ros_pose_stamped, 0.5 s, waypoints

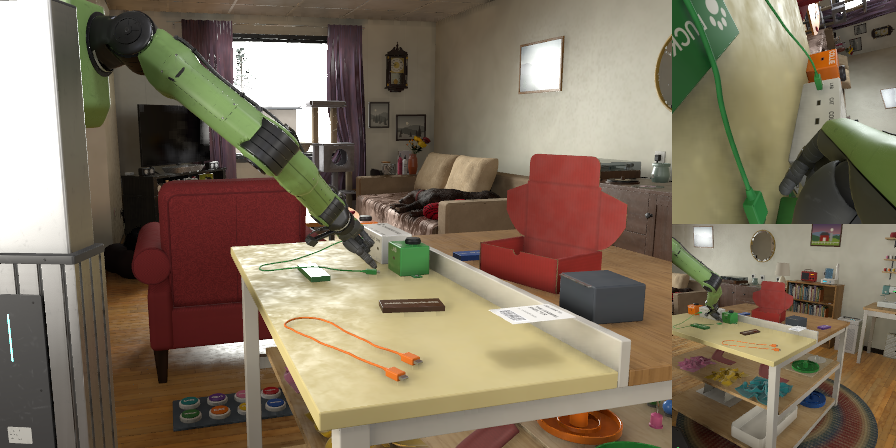R 378 -620 33, 11 -64 -76, 99 14 2, 21, tips 15 21 124, 15 72 126, 6 43 74, -10 40 66. Base. Camera -1146 -687 387, 98 10 -17, 10 -99 -1
pose: {position: {x: 0.3785, y: -0.6198, z: 0.0326}, orientation: {x: 0.616, y: 0.707, z: -0.220, w: 0.268}}
gripper: {position: 0.0211}
thumb: {thumb_x: 0.0145, thumb_y: 0.0215, thumb_z: 0.1238}
index: {index_x: 0.0155, index_y: 0.0718, index_z: 0.1258}
middle: {middle_x: 0.0058, middle_y: 0.0432, middle_z: 0.0741}
ring: {ring_x: -0.0100, ring_y: 0.0400, ring_z: 0.0662}
base: {forward: 0.0000, left: 0.0000, turn_left: 0.000}

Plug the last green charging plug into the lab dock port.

pose: {position: {x: 0.3777, y: -0.6096, z: 0.0138}, orientation: {x: 0.650, y: 0.685, z: -0.217, w: 0.246}}
gripper: {position: 0.0199}
thumb: {thumb_x: 0.0145, thumb_y: 0.0232, thumb_z: 0.1243}
index: {index_x: 0.0154, index_y: 0.0722, index_z: 0.1256}
middle: {middle_x: 0.0062, middle_y: 0.0432, middle_z: 0.0736}
ring: {ring_x: -0.0101, ring_y: 0.0401, ring_z: 0.0658}
